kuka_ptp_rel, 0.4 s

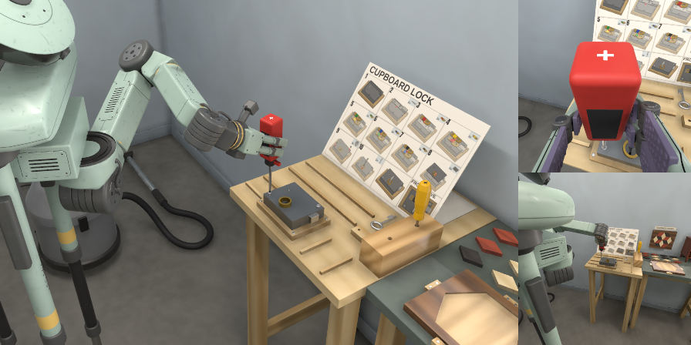R joints -75 112 64 143 112 107 -105, 639 109 203, 65 55 -53, 64 -77 0, 41. Torso joints 618. Base. Camera 464 -1026 932, 10 81 -58, 99 -12 0

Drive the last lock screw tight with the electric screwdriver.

PTP_REL {A1 -0.12, A2 -0.23, A3 0.73, A4 0.14, A5 0.66, A6 -0.33, A7 -0.08}
GRIP(31.4)
